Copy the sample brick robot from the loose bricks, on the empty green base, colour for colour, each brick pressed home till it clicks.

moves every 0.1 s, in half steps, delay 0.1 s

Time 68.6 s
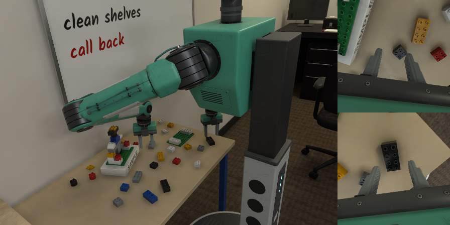C525 R547690570500600500598500522054e594591636 L460678529500600500600500508044e417592452

hold
R497508500
R495516504500502500500
R495522504
R495526504
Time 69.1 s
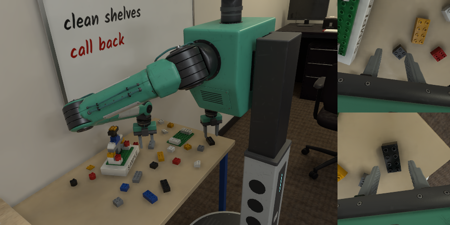C525 R546692571500600500598500522054e594592635 L460678529500600500600500508044e417592452

R496528501e485510497
R499528498e485510497
R502520499
R502510499
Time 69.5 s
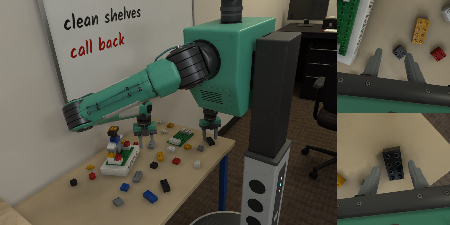C525 R545698572500600500598500521054e591594634 L460678529500600500600500508044e417592452

R502504499
hold
hold
R500498497500500500460
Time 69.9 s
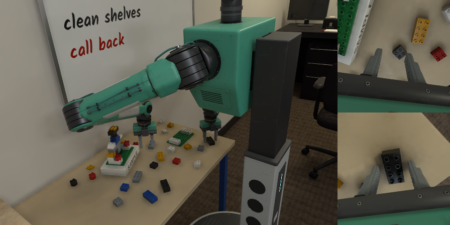C525 R545699572500600500598500521054e591595634 L460678529500600500600500508044e417592452

R500498497500500500460
R500498497500500500460
R502498499500500500469
hold
